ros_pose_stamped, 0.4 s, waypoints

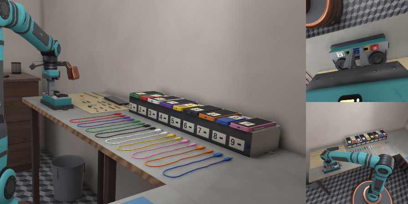R 249 531 65, -1 0 -100, -37 93 0, 17. Camera 289 -1099 360, 29 94 -20, 96 -29 5
pose: {position: {x: 0.2489, y: 0.5306, z: 0.0647}, orientation: {x: 0.188, y: -0.982, z: 0.001, w: 0.005}}
gripper: {position: 0.0166}

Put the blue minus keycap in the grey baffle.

pose: {position: {x: 0.2482, y: 0.5314, z: 0.0681}, orientation: {x: 0.188, y: -0.982, z: 0.001, w: 0.005}}
gripper: {position: 0.0076}
